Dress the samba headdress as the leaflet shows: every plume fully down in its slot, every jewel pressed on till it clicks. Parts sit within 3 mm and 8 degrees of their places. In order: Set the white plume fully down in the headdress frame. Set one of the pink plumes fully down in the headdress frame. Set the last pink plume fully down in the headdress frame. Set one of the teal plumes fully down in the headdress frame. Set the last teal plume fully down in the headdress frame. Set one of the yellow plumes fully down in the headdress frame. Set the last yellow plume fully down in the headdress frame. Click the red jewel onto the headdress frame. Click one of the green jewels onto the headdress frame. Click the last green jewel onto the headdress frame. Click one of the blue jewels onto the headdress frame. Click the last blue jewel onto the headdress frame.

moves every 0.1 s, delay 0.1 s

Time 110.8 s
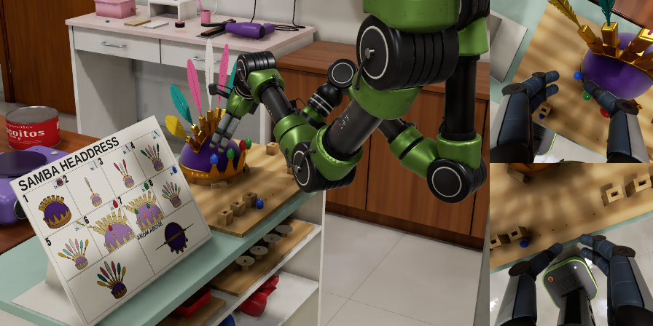C523 R529676682476594524572501569024t500479645i512520646m488520646e613664630 L483665685454589502515506599037t500527645i512473646m488473646e536642593

R472511468499499500500 L511458439504497518500
R468513462 L511458437504497518500t500501500
R466514460 L511459436504497518500
R467514461 L511460437503497518500
R470513465 L510462438503497517500
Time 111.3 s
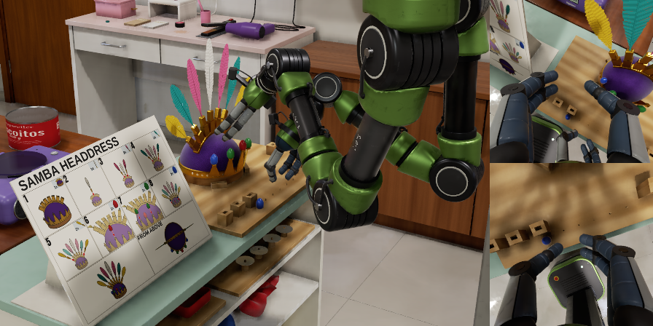C523 R517681669476594524572500570024t500479645i512520646m488520646e613664633 L486648662434575506511502599039t500529645i512472646m488472646e545655577

R476512472 L509465442503497516500
R482510479501500500500 L508469449502498514500
R489507487 L507474458502498511500
R495503493500501501500 L506480467501498509500
R498501497 L504487479
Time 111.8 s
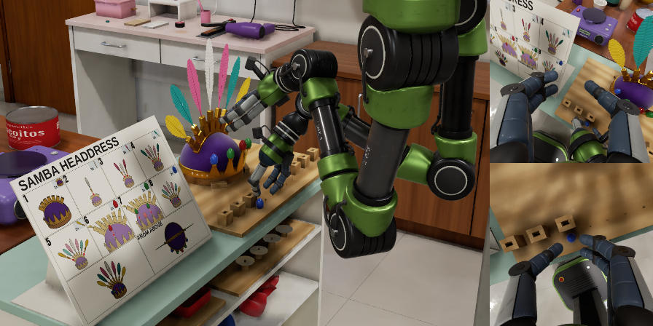C523 R508686660477594525572500569024t500479645i512520646m488520646e611665635 L489635642421560507509500600040t500529645i512472646m488472646e551661562

hold
R500500499500500500500
hold
hold
R501499499
